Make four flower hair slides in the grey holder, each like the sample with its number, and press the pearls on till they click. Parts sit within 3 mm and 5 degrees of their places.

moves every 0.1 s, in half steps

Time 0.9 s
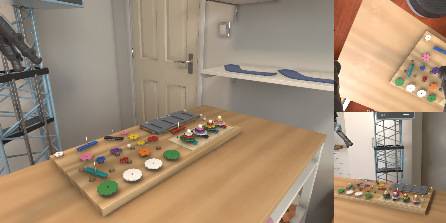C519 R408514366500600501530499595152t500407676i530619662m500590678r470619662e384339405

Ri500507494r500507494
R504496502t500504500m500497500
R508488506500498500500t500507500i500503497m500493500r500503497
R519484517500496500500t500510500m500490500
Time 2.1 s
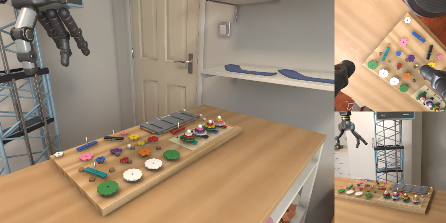C519 R436513388500600500510500600103t500431676i530625657m500558678r470625657e404336416

R580516561500484500500t500508500m500489500
R580518561500482500500t500509500m500488497
R580520561502482498500t500509500m500488492
R578524561502484498500t500509500m500489488
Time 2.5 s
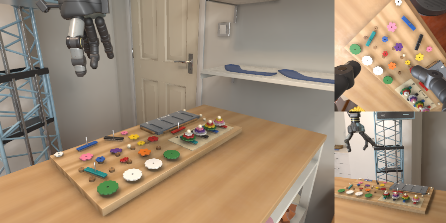C519 R454517402500600501497499600078t500441676i530625657m500542672r470625657e418339421

R576526561500484500500t500509500m500490486e573522537
R578528563500484500500t500509500m500490490
R580528563500484500500t500510495m500490494
R576532559500484498500t500511490m500490498
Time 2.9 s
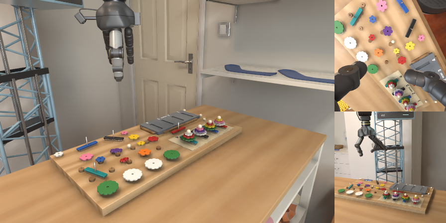C519 R471523415499600501485499599053t500452674i530625657m500529660r470625657e433344429

R574534557500484498500t500511485m500490499
R574538557500486500500t500510486m500495500
R574540557498486500500t500510491m500495500
R572546557500484498500t500508496
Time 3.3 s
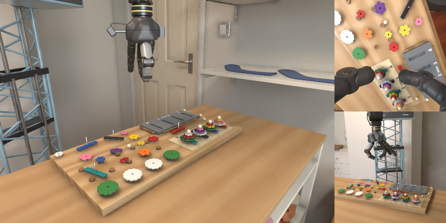C519 R487532427499600500474499597032t500466658i530625657m500521660r470625657e447353437

R570548555500484498500t500507499
R566554553500486498500t500505500
R564558552500488498500t500506500
R560564548500488500500t500505500
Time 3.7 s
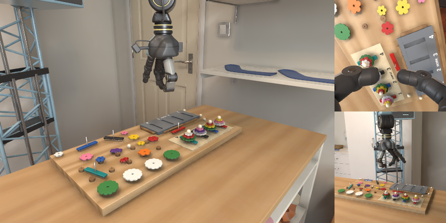C519 R501544439499600501464499593023t500473658i530625657m500520660r470625657e459365443

R556570544498488500500t500505500e555570538
R549576540500490498500t500505500e551574536
R543582534500490498500t500503498i500497502m500493497r500497502e543576528
R531580523t500501500i500501500m500499500r500501500
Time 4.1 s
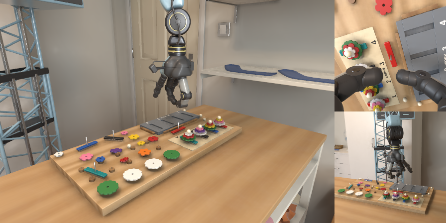C519 R512561447499600501457499590016t500478657i530623658m500517659r470623658e470382449

R517572515500496498500t500501499i500501500m500497499r500501500
R508556508t500501501m500503502
R502542502
R502524500t500500501
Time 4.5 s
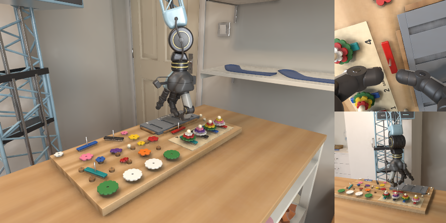C519 R513573448499600501456499590017t500478658i530623659m500519660r470623659e474394450

R500510500i500502498m500501500r500502498
hold
hold
hold
R498504500
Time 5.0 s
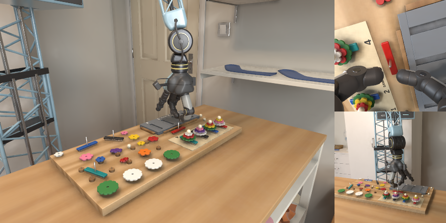C519 R514573448500600501456499590018t500478658i530623659m500519660r470623659e474395451

R494512500498498500500
R494520500
R498522502
R500520500
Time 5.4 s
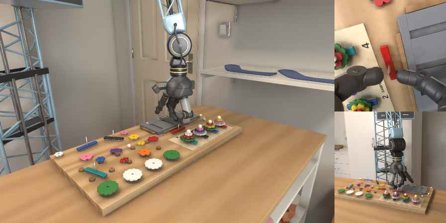C519 R513577449500600500455500589018t500478658i530623659m500519660r470623659e475398452

R500518498
R500514500
R500510500
hold
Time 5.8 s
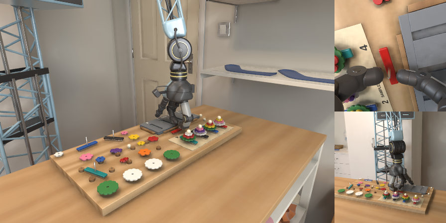C519 R513580448500600500455500589018t500478658i530623659m500519660r470623659e476401452

hold
hold
Rt500504500i500502498m500497500r500502498
Rt500506500m500495500
hold
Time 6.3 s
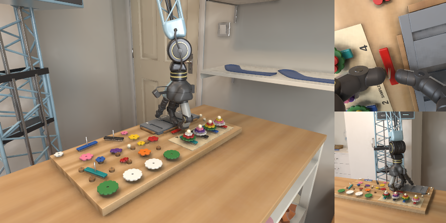C519 R513580448500600500455500589011t500482658i530622659m500516660r470622659e476402452

Rt500504500m500495500
Rt500503500m500495500
Rt500504500m500495500
Rt500504500m500495500
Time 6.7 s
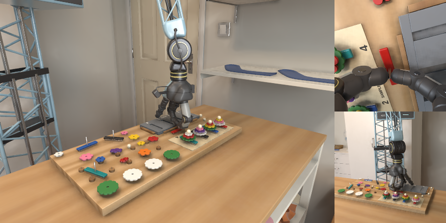C519 R513580448500600500455500589002t500485659i530622659m500511660r470622659e476402452

Rt500504499m500495500
Rt500500498i500502498m500498498r500502498
Rt500502497i500498501m500495496r500498501
R500498500i500494505r500494505
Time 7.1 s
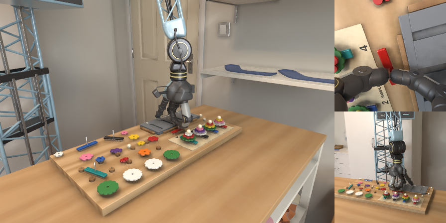C519 R513580448500600500455500589000t500486657i530619662m500509659r470619662e476402452

R500490500t500503498i500492506m500495497r500492506
R500478504500504500500t500503499i500494505r500494505
R502470508500510500500i500496503r500496503
R505470516500518498500i500498501r500498501
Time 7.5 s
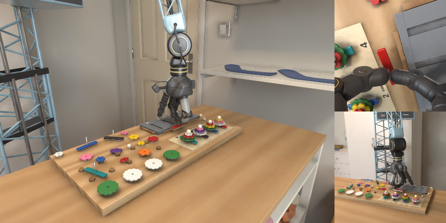C519 R513575450500600500460500592000t500486657i530610669m500509659r470610669e476398453

R509474524500528498500
R509480530500534498500
R509486532500536498500i500496502r500496502
R509488530500536496500i500495503r500495503
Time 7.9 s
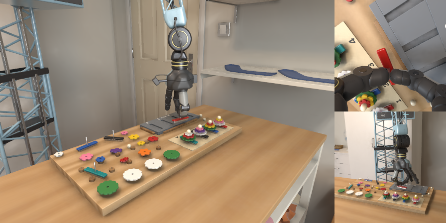C519 R515571456502600499485501599000t500486657i530606671m500509659r470606671e477393460

R509490530500534496500i500494503r500494503
R509492530498534498500i500495503r500495503
R509494532498534498500
R511496532498534496500i500496502r500496502
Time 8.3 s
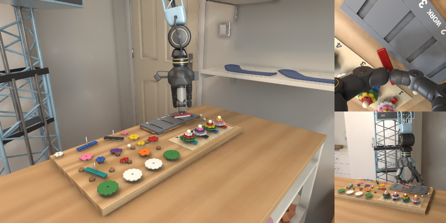C519 R517570463504600498511502599000t500486657i530601674m500509659r470601674e479391470

R509496530498536496500
R509496528498536498500
R509498532498534498500
R511500532498534498500i500498500r500498500
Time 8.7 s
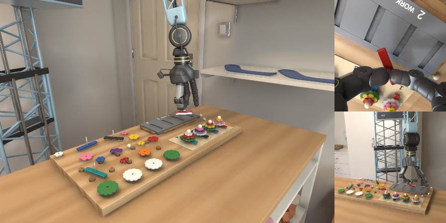C519 R519570469505600495537503593000t500486657i530598675m500509659r470598675e481391481

R511500530498534498500
R509500530498534498500i500497501r500497501
R509500530496534496500
R511502532496536498500
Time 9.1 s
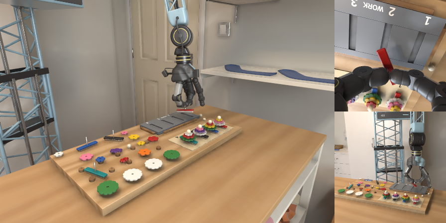C519 R521570476505600492560504580000t500486657i530595676m500509659r470595676e482392494

R511504532496536498500
R509506530496534498500
R509506532498534498500e497516572
R511508532498534498500e497524570
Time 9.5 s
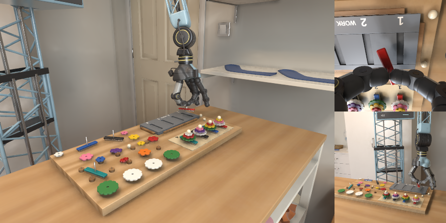C519 R524571483504599489580504560000t500486657i530594676m500509659r470594676e482395508

R511512532496534500500e495526568
R507516526496530500500e496530560
R507518518498522500500
R502516508498512500500
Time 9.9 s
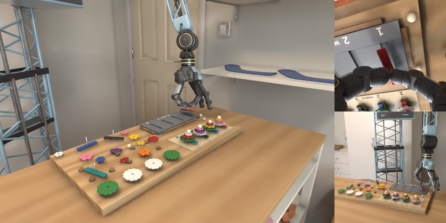C519 R525575488501599486590506543000t500486657i530594676m500509659r470594676e481401520

hold
R500500500500500498500
hold
hold
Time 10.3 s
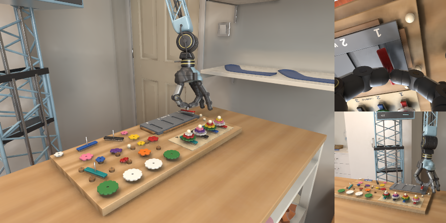C519 R525575488501599486590505543000t500486657i530594676m500509659r470594676e481402522

R498504500500508500500
R496508500500514500500
R496510500
R498508500
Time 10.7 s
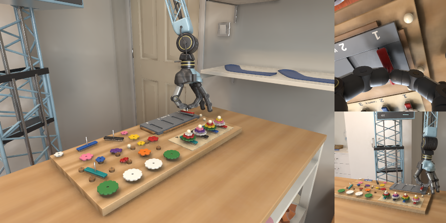C519 R525577488500599486593505537000t500486657i530594676m500509659r470594676e481404522

R500506502
R500502506502500500500
R496502504508500494500
R494504498514500489500
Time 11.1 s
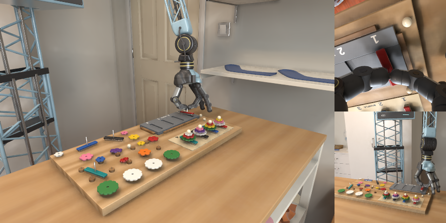C519 R524578489503599489593501537000t500486657i530594676m500509659r470594676e482403519

R492506492518500491500
R494504490520500495500
R498504494518500499500
R502504496512500502500
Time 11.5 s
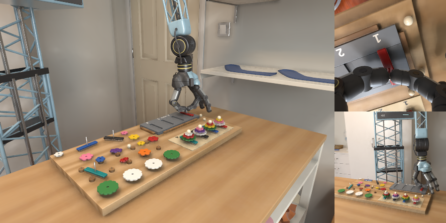C519 R524579488506600502593493537000t500486657i530594676m500509659r470594676e484400496

hold
hold
hold
hold
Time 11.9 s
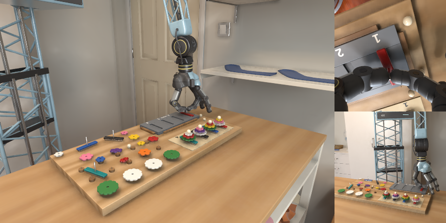C519 R524579488506600503593494537000t500486657i530594676m500509659r470594676e484400494

Rt500501500m500497499
Rt500499500m500499500
Rm500501500
Rt500499500
Rt500499500m500501500
Rt500498500m500501500
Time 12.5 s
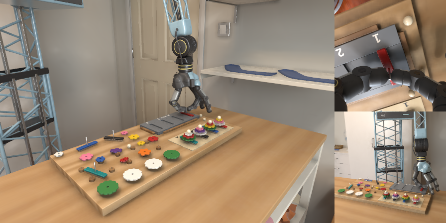C519 R524579488506600503593494537002t500485658i530594676m500511660r470594676e484400494

Rt500494500i500502499m500506500r500502499
R500500498t500493500i500515492m500509500r500515492
Rt500495500i500517491m500507500r500517491
Ri500516490r500516490
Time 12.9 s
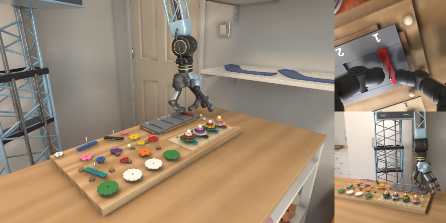C519 R524579488506600503593494537016t500479658i530606671m500518660r470606671e484400494

Ri500515489r500515489
Ri500513490r500513490
R500494500
R500484500i500505496r500505496
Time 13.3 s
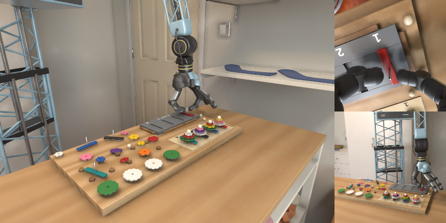C519 R524578488506600503593494537018t500478657i530622659m500519660r470622659e484400494

R494474496500498500500i500503498r500503498
R484466489500496502500
R471466475500488502500
R451474460500480502500
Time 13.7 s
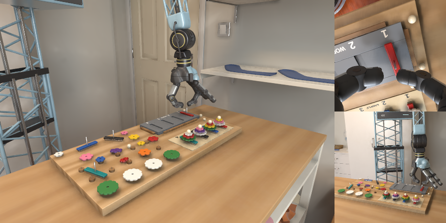C519 R521572485505600503591494541018t500478658i530625657m500519660r470625657e482393491

R434482447500474502500
R424488439500470502500
R420490437500468502500
R416494435500468502500
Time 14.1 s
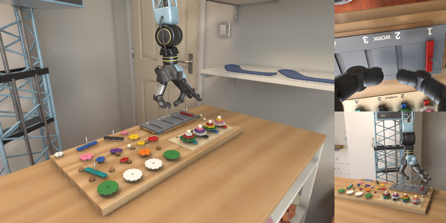C519 R505569473504600503580495560018t500478658i530625657m500519660r470625657e479387473

R416496435500468502500
R418496435500468502500
R418498435498468502500
R418500435498468502500
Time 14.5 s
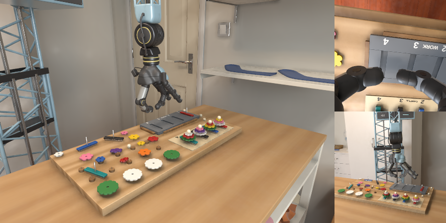C519 R487568458502600503563496578018t500478658i530625657m500519660r470625657e473384456

R416500435498470502500
R416500435498470502500
R418502435500468502500
R418504435500468502500
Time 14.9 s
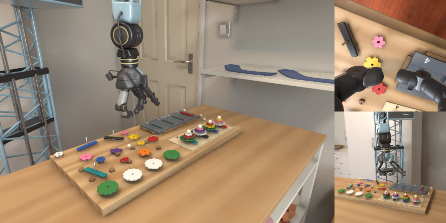C519 R469568444501600503542497591018t500478658i530625657m500519660r470625657e467384441

R418506435498468502500e468506439
R418506435498468500500
R418506437498468500500
R418508437498470502500
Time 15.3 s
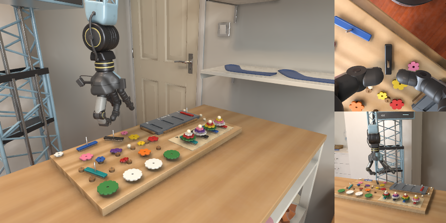C519 R451570430500600502519498598018t500478658i530625657m500519660r470625657e459385427

R428510443498472502500
R440512452498476500500
R455512464498482500500
R471512477498490500500
